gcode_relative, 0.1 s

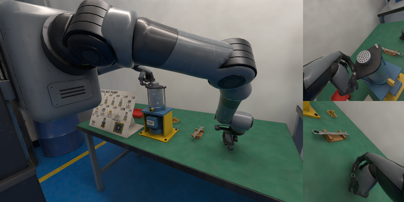R 625 -385 4, 0 0 -100, 93 37 0, 6, tips 17 30 107, 25 61 110, 6 45 63, -14 42 56. L 571 78 310, 1 0 -100, -97 25 -1, 2, tips 17 -33 107, 25 -59 109, 6 -44 74, -13 -40 66. Base. Camera -95 -498 456, 74 61 -27, 62 -78 -8

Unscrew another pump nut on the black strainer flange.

T1 G91 G1 X-0.2 Y-0.3 Z10.2 A0.0 B0.0 C0.0 S8.7
T1 M100 (middle) 0.0 0.3 1.0
T1 M100 (ring) 0.0 0.3 1.4
T2 G91 G1 X0.0 Y0.0 Z0.0 A0.0 B0.0 C0.0 S0.0
T2 M100 (thumb) 0.2 -3.3 -0.3
T2 M100 (index) -0.5 2.9 -1.0
T2 M100 (middle) 0.0 0.0 -1.2
T2 M100 (ring) 0.0 0.0 -1.2
